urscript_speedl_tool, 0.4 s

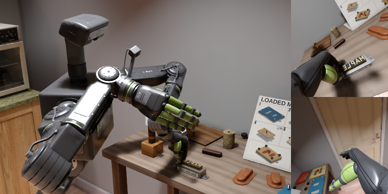R 90 369 934, 83 53 21, 33 -15 -93, 96, tips 15 -12 123, 21 106 124, 4 106 125, -13 107 122, -28 104 102. L 119 765 1407, 8 100 -5, -65 1 -76, 5, tips 16 -32 123, 16 -61 125, 7 -45 63, -10 -43 57, -22 -42 51. Base. Camera 810, -1 33 94, 100 4 0

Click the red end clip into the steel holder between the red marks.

speedl(in_tool([0.000, -0.001, 0.000, 0.00, 0.00, 0.00]), a=5) # right
rq_move(0) # right
set_thumb([0.000, 0.000, 0.000]) # right
set_index([0.000, 0.000, 0.000]) # right
set_middle([0.000, 0.000, 0.000]) # right
set_ring([0.000, 0.000, 0.000]) # right
set_little([0.000, 0.000, 0.000]) # right
speedl(in_tool([0.001, 0.000, -0.007, 0.00, 0.00, 0.00]), a=5) # left
rq_move(255) # left
set_thumb([0.000, 0.000, 0.000]) # left
set_index([0.000, 0.000, 0.000]) # left
set_middle([0.000, 0.000, -0.003]) # left
set_ring([0.000, 0.000, 0.000]) # left
set_little([0.000, 0.000, 0.000]) # left
set_base([0.000, 0.000, 0.000])
